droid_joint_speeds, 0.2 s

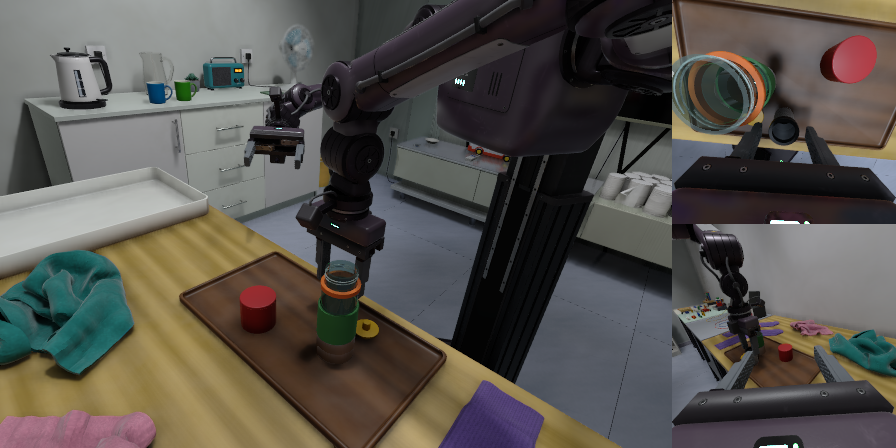R joints -3 64 -15 111 -30 34 -137, 462 -148 193, 33 93 -14, 94 -34 0, 85. L joints 103 28 -121 110 -63 2 18, 415 107 77, 0 0 -100, 47 -88 0, 61. Torso joints 701. Base. Camera 622 545 427, -36 -81 -46, -93 37 7

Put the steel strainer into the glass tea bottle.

[0.00, 0.00, 0.00, 0.00, 0.00, 0.00, 0.00, 0.23, 0.00, 0.04, 0.00, 0.04, 0.03, -0.03, 0.00, 0.81, 0.000, 0.000, 0.000, 0.00]
